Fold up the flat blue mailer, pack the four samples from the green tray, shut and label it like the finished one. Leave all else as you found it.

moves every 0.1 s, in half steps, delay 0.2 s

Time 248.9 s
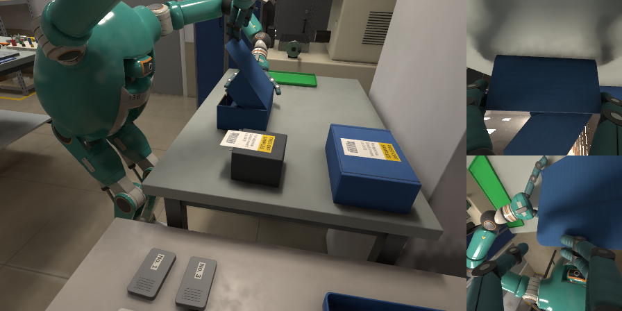C533 R507533483491585551454542422050t500466645i512533647m488533647e447496419 L520586489483553417598500480126t500588638i512414640m488411638e497527600

Li500499499
Ri500501499 Lt500491504i500500499m500505502
Lt500492505i500504502m500505503
Lm500506503
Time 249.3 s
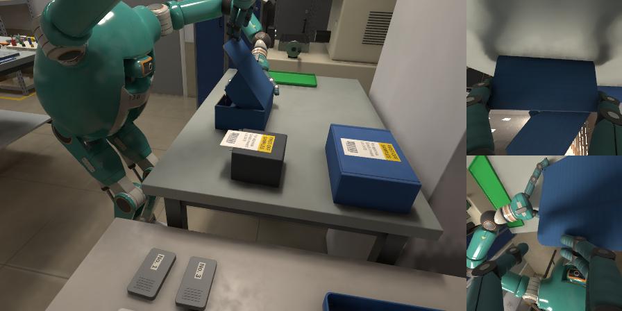C533 R507533483491585551454542422050t500466645i512533647m488533647e447496419 L519585489483553417598500480126t500585639i512419642m488415640e497527600

Ri500500501 Lt500492504i500505502m500508504
Lt500491504i500505502
Lt500490505i500506503m500508504
hold
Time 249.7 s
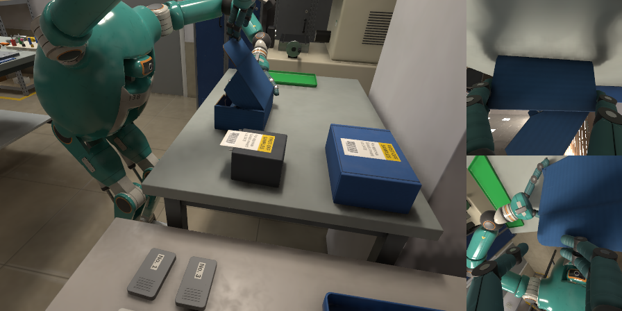C533 R507533483491585551454542422050t500466645i512533647m488533647e447496419 L520585489483553417598500480126t500584640i512420643m488416640e497527600

R500502500 Lt500489505i500508503m500509504
R497506500499500498500
R496510501497502497500 Lt500487506i500509504m500509505
R496512501497504497500
R496514501497502497500 Lt500485506i500510504m500510505
R496514501498500494500 Li500511504m500511505
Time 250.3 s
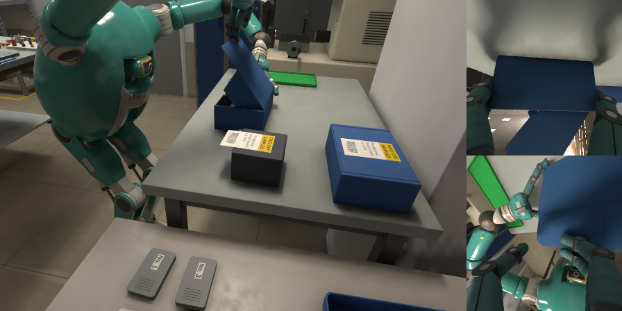C533 R506534483493586550454542422049t500466645i512532647m488533646e446495418 L520585489483553417598500480126t500584640i512421643m488416640e497527600

R498514501497500493500 Lt500483507i500512505m500512505
R500516500497500493500
R500518500495500491500i500503501 Lt500482507i500513505
R500520500497500490500 Lt500480508i500514505m500511505
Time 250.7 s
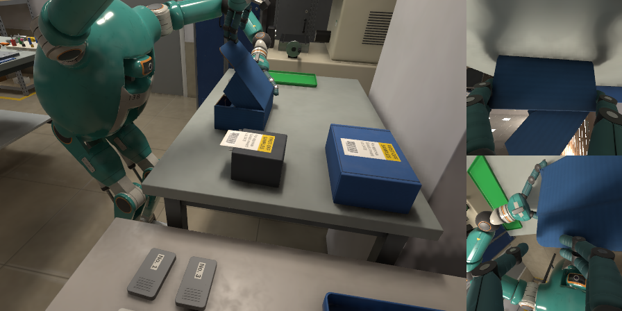C533 R505536483496588548455542421049t500466645i512532646m488533646e444494416 L520585489483553417598500480126t500583640i512422644m488418641e497527600

R503520500496500488500
R504520499496500488500e489490496 Lt500479508i500516505m500512505
R506522501496500488500i500504501 Lt500478508
R504498499503500503500m500500501 L502502499500500500500t500476508i500517505m500513505
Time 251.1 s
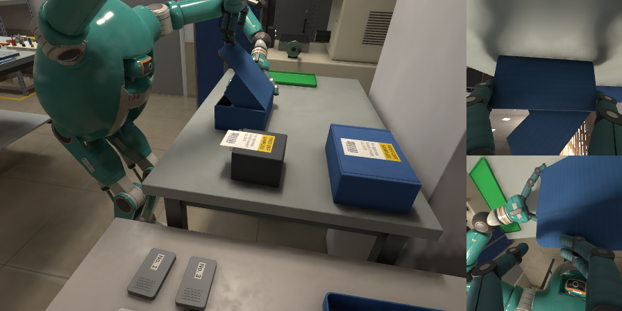C533 R503538484502589545458542420049t500466645i512531646m488533646e441492415 L520585489483553417598500480126t500583640i512422644m488418641e497527600

Ri500505501
hold
Rm500500501 Li500518506
hold
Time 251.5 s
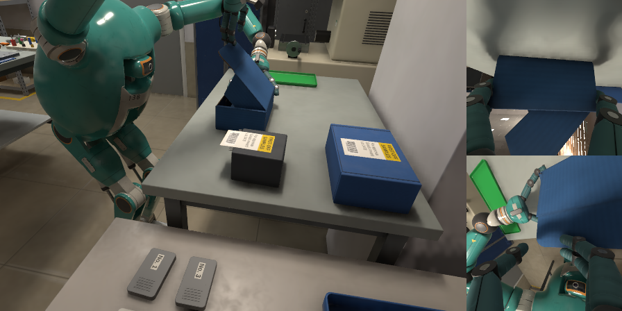C533 R504537484502589545457541420050t500466645i512533647m488533647e441491415 L520585489484553417598501481126t500582641i512422644m488419641e497527600

hold
R503510497498498494500
R503516497497496490500i500503500
R504522499494498487500
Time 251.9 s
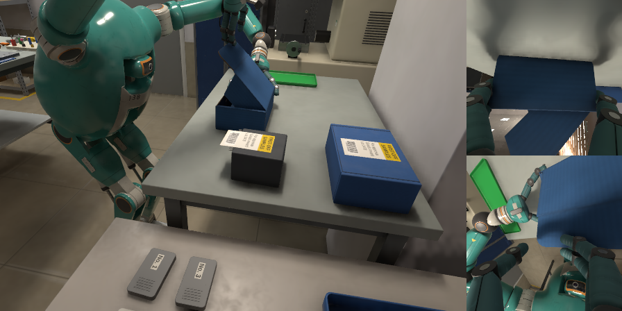C533 R503537484503589545458542419050t500466645i512533647m488533647e441491415 L520585489484553417598501481126t500582640i512423644m488419641e497527600

R509528498493500485500
R510530497493502485500 Lt500477509i500519506m500510505
R512530498492504483500m500501500
R510528500492504481500i500505501 Li500516505m500507504
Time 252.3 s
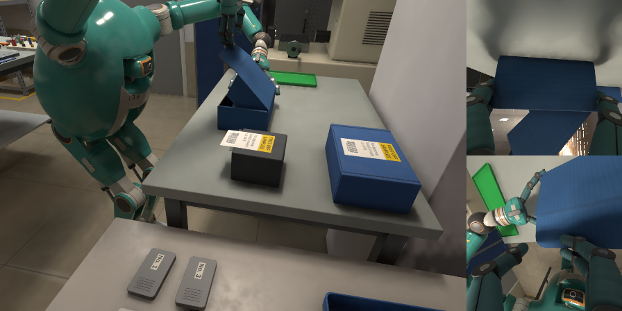C533 R503540484511591540462541417049t500466645i512532646m488533647e438489414 L521585489484553417598501482126t500585639i512425645m488421642e497527600

R509528498494502479500e490502485 Li500514504m500506503
R510524497495502481500i500506501e496508483
R510520497496502485500e498506488 L492502499
R507516499497502490500i500507502m500499501e499504493
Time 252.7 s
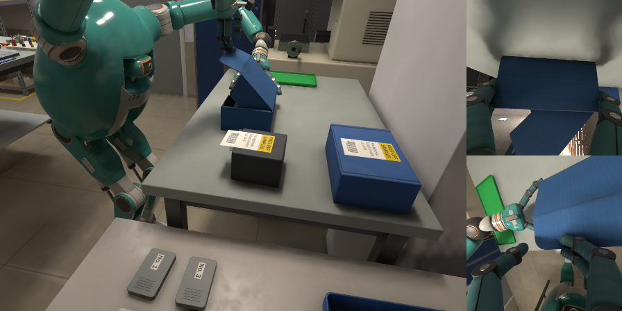C533 R503543484523591534464540416050t500466645i512531645m488534646e436488412 L521585489485553416599501483126t500587638i512426645m488422643e497527600

Re502506496
Ri500507502m500497500 Lt500472511i500513504m500505502
Ri500507502m500496500
hold
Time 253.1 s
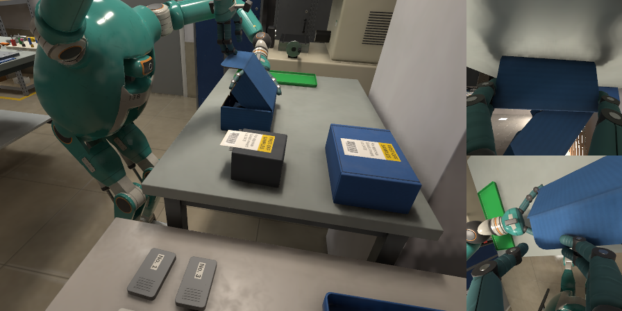C533 R503545484527591532465540416051t500466645i512532646m488536647e436488412 L521585489485553416599501483126t500586639i512426645m488421643e497527600

R503508497500502497500i500508502m500495499
R497524500497516484500e488494494 Lt500472510m500504502
R491538502496530473500e481488492
R493536501501538476500i500509502m500494499e492498493
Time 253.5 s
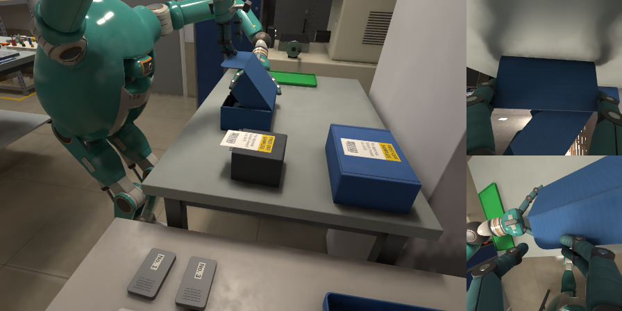C533 R503547484533590529462541417050t500466645i512531646m488535647e434487411 L521585489485553416599501483126t500586639i512425645m488421642e497527600

R502526499509542485500i500511502e505510493
R507526497512542490500m500492498e516520495 Lt500473510i500516505
R507526497512542490500i500513502e522524495
R511524491515546496500m500496499e524526498
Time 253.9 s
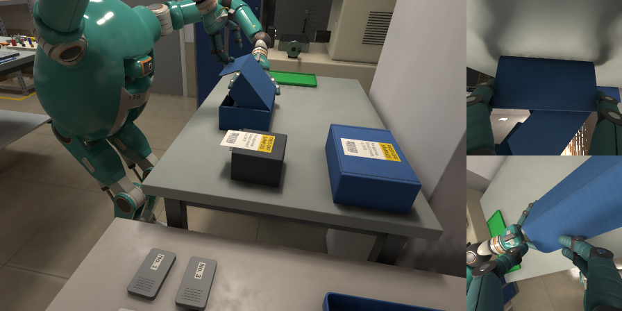C533 R503552484552583519445550433049t500466645i512531647m488534647e434488410 L521585489485553416598501483126t500584640i512424644m488419642e497527600

R516522487520546502500i500509501m500502501
R518520488522546505500i500506501m500504501 Li500518506
R518520488521546506500
R518522488516538513500i500501500
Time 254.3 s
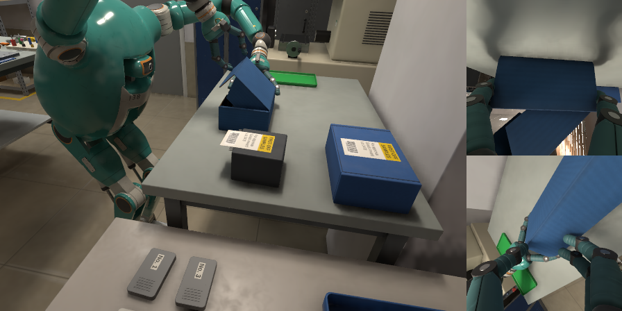C533 R505556482557581511427557462052t500466645i512540648m488531646e438492411 L521585489485553416598501482126t500584640i512424644m488418641e497527600

R518522488512528518500i500499500
R518522488509524521500i500496500
R520524489509522524500i500495500
R522524490509518524500i500494499 Li500520506m500506502
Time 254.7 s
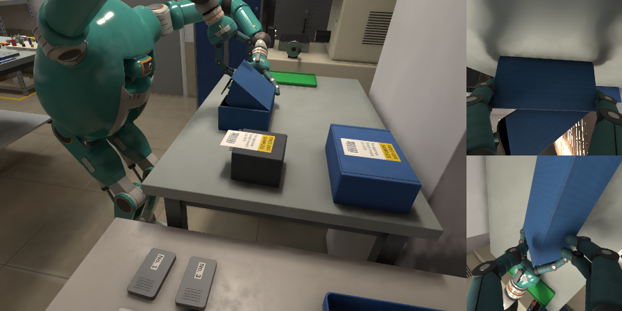C533 R509560480548587506414549487054t500466645i512540648m488533647e442495413 L521585489485553417598501482126t500583640i512423644m488418641e497527600

R525524490509512524500i500493499
R518516493i500493499
R507510497501500504500i500493500
Ri500493500
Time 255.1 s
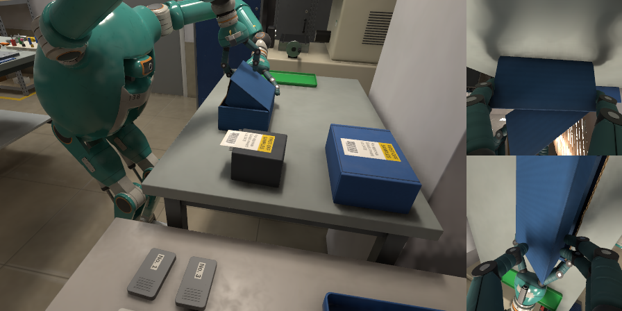C533 R512564478535594507406535498052t500466645i512537646m488533647e447499415 L521585489485553417598501482126t500583640i512423644m488419641e497527600

Ri500492500
hold
Ri500493500 Li500521506m500504502
hold
